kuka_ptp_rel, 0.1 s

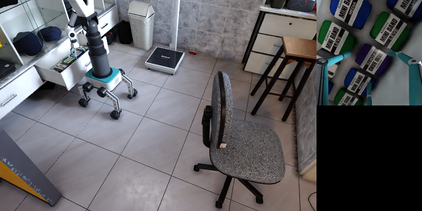R joints 58 22 -122 61 -109 36 58, 409 -129 364, 1 0 -100, -100 -3 -1, 134, tips 0 -73 199, 64 37 199, -63 36 199. Torso joints 295. Base. Camera -1169 1222 1650, 28 -62 -73, -91 -42 0

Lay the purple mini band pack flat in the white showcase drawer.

PTP_REL {A1 2.73, A2 1.48, A3 -0.49, A4 4.65, A5 -0.77, A6 1.71, A7 2.32}
GRIP(133.6)
